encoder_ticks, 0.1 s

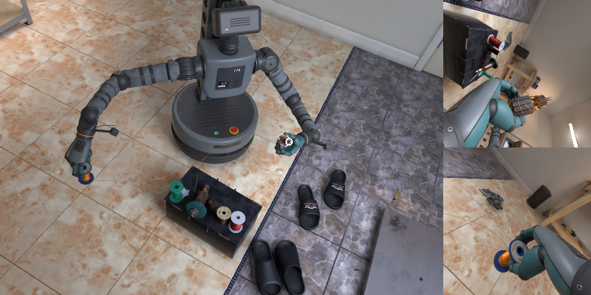R joints -39 78 55 73 69 -61 5, 363 -643 378, 3 -9 -100, 85 -52 7, 27, tips 16 24 123, 24 70 125, 6 64 125, -10 43 55, -22 42 50. L joints 12 36 -7 92 138 -66 74, 441 129 456, -2 -68 73, -48 65 59, 34, tips 12 -21 125, 23 -71 125, 6 -69 126, -10 -43 56, -22 -42 51. Torso joints 115. Camera 1254 -507 1595, -57 26 -78, 29 95 11
1609,2940,2673,2884,2835,1349,2107,27,16,24,123,24,70,125,6,64,125,-10,43,55,-22,42,50,2189,2460,1968,3089,3616,1302,2889,34,12,-21,125,23,-71,125,6,-69,126,-10,-43,56,-22,-42,51,115

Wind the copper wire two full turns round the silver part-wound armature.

1600,2940,2678,2878,2838,1355,2101,12,17,50,116,22,55,121,6,52,120,-10,43,55,-22,42,50,2184,2458,1965,3095,3613,1305,2885,19,18,-57,112,21,-54,120,6,-53,119,-11,-43,56,-21,-41,52,115
